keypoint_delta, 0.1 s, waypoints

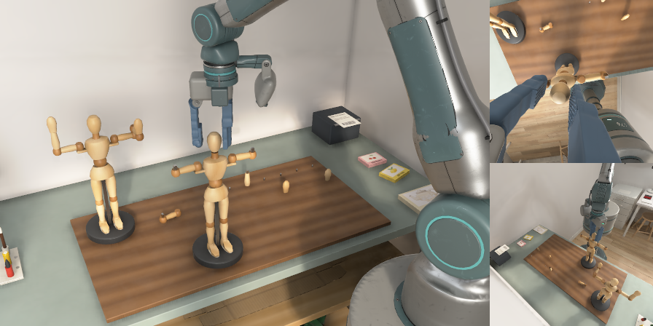R -46 531 979, 2 100 -1, 100 -2 -1, 42. Camera 844, 0 51 86, 100 0 0

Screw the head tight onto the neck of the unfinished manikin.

R495500505508501477498500526
